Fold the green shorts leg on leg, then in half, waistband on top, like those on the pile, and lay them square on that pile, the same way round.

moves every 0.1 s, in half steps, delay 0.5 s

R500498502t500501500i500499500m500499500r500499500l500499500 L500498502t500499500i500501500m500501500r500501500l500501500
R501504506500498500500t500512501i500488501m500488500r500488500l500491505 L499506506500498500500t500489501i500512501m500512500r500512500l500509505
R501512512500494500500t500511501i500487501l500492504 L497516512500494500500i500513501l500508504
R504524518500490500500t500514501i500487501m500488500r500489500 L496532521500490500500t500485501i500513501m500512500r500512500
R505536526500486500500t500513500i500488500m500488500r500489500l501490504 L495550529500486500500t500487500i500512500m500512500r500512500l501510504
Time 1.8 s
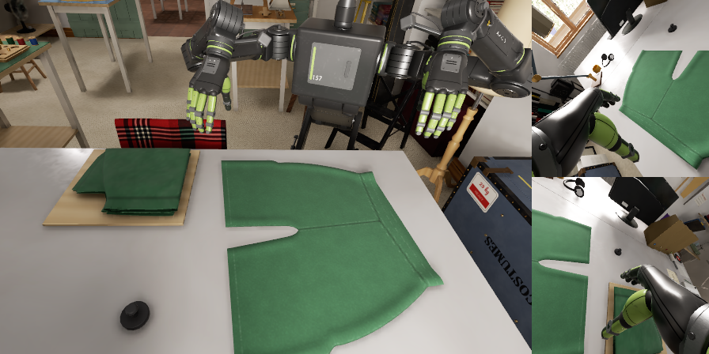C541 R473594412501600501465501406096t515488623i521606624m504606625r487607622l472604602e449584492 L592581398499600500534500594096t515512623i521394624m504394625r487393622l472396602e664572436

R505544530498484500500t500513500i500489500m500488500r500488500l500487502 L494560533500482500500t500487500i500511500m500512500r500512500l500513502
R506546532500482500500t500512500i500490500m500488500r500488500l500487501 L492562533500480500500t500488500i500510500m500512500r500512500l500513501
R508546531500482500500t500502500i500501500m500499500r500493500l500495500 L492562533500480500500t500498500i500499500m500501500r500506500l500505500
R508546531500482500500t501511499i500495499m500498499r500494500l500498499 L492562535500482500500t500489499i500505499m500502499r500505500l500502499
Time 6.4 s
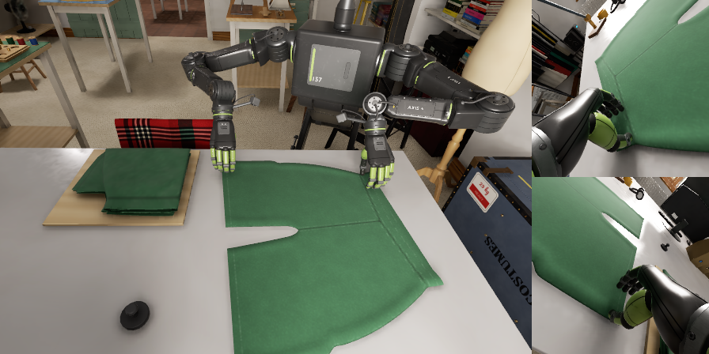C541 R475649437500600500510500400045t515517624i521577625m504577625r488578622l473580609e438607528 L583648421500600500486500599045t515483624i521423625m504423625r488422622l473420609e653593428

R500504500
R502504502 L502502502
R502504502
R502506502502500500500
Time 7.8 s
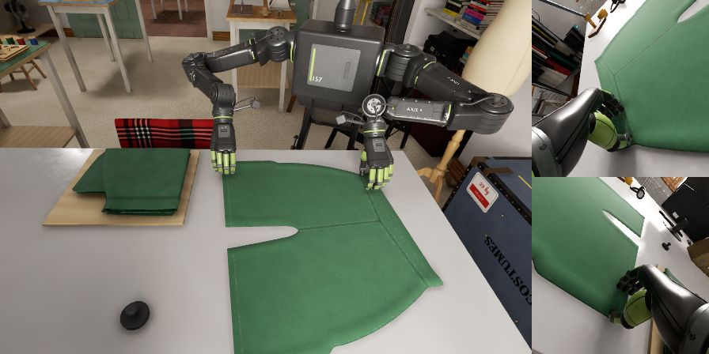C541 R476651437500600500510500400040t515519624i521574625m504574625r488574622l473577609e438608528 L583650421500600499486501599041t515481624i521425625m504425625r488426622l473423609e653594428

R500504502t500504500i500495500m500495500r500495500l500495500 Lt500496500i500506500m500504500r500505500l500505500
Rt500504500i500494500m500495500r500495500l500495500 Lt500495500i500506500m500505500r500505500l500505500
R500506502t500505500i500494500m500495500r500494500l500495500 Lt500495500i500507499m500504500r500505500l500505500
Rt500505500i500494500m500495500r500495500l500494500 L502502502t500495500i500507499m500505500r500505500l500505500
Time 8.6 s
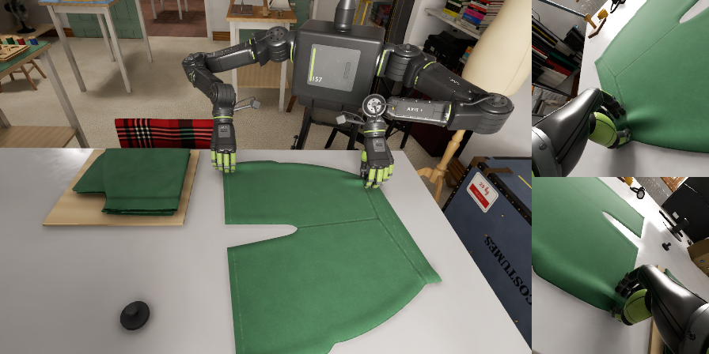C541 R476651437500600500510500401024t515526624i521565626m504565625r488562622l472566609e438608528 L583649421500600499486501599026t515475625i521434626m504433625r488438622l472434609e653594428

R498506504t499506500i500492499m500494500r500494500l500494500 Lt500493500i500506500m500505500r500506500l500506500
Rt499506499m500494499r500494500l501494500 Lt499493500i500506500m500505500r500506500l500506500
Rt500508499i500498499m500494499l501494500 Lt499492499i500506500m500505500r500506499l501506500
Rt500504499m500493499 Lt499496499i500507499m500506500r500504499
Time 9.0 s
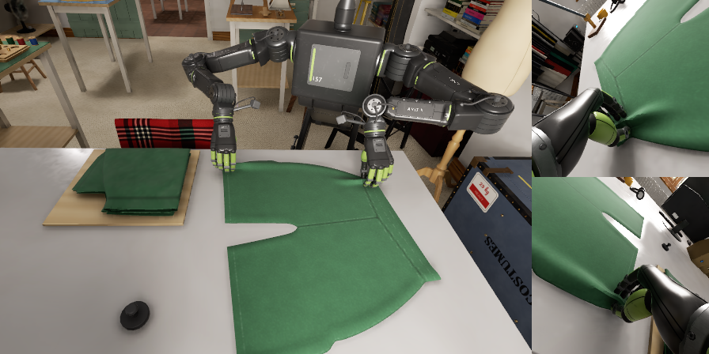C541 R476651437500600499510499401013t516532625i521559626m504559626r488555622l472558609e438608528 L583649421500600500486500599016t515470625i521440626m504438625r488444622l472441609e653594428

R500506504t501511497i499492497m500496498 Li500508498m500506500
Rt502525491i499484495m500493496 L502504502m500507499
Rt505537483i498478491m501491494 Lt500493499i499504499m500502499
Rt506538481i498476490m501490495 Lt501479493i498511496m500505497
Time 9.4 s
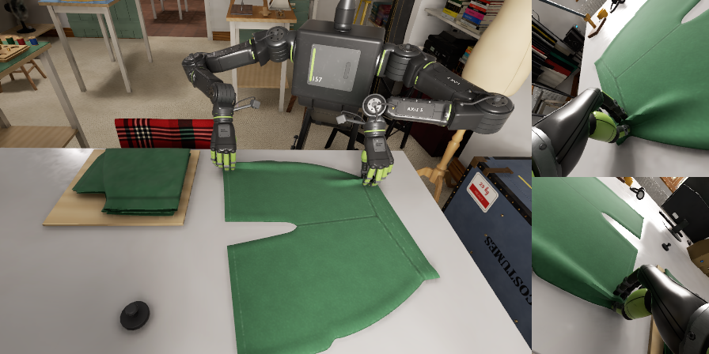C541 R476651437500600500510500401007t515533625i521556627m504555626r487548622l472551610e438608528 L583649421500600500486500599008t516467626i521445627m504443626r487451622l472449610e653594428

Rt506534482 L502504502t503465486i497518492m500508495
Lt505458479i497523489m501511494
Ri498476489
Lm501511494
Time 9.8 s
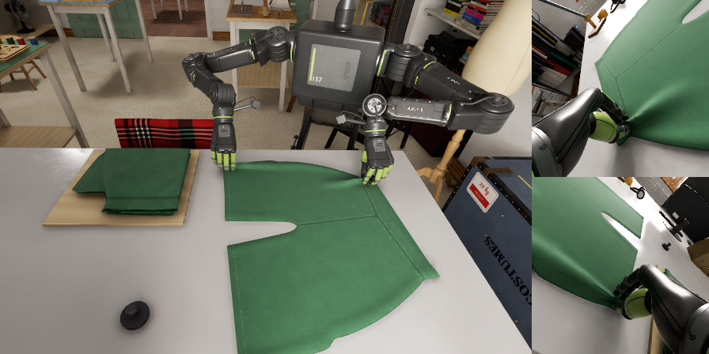C541 R476651437500600500510500400000t514539624i522555626m504553625r488547622l473549610e438608528 L583649421500600500486500599006t515469626i522448626m504447626r487453622l473451610e653594428

hold
Rm501488494 L502504502
hold
hold
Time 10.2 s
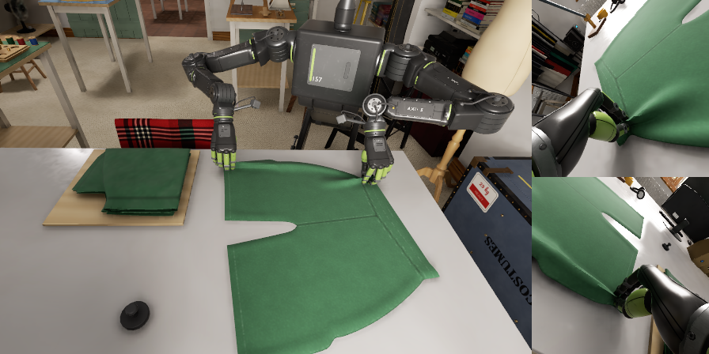C541 R476651437500600500510500401000t513540624i521555627m504554625r488547622l473549610e438608528 L583649421500600500486500599001t516465625i522449626m505447625r487453622l473451610e653594428

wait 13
R500500502 L502498502
R500496502 L502494502
R500492502 L502492500
R500490502 L502490500
L502492502
R500494502
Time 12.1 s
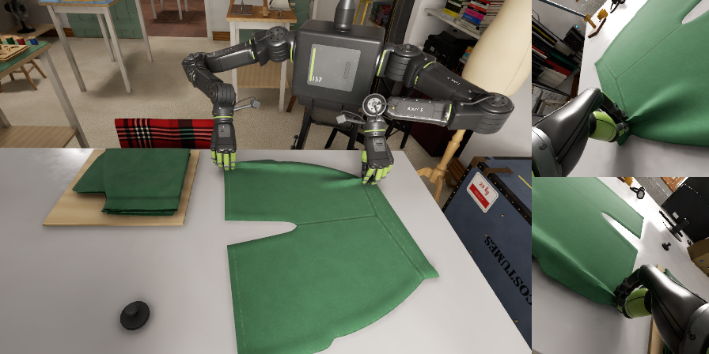C541 R476651437500600500510500400000t513540624i522554627m504554625r488547622l473549610e438608528 L583649421500600500486500599001t515464625i522449626m504447625r487453622l473451610e653594428

hold
hold
hold
B498499501
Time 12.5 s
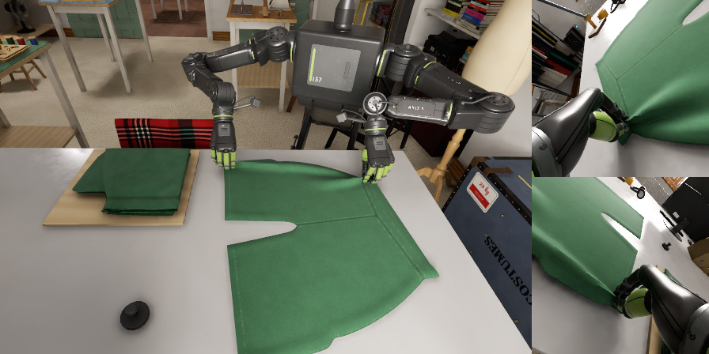C541 R476650437500600501510501401000t513540624i522554627m504554626r488547622l473549610e438607528 L583648421500600500486500599001t515464625i522449626m504447625r487453622l473451610e653593428

B490493507
B478483516
B467474524
B462471527
B465473524
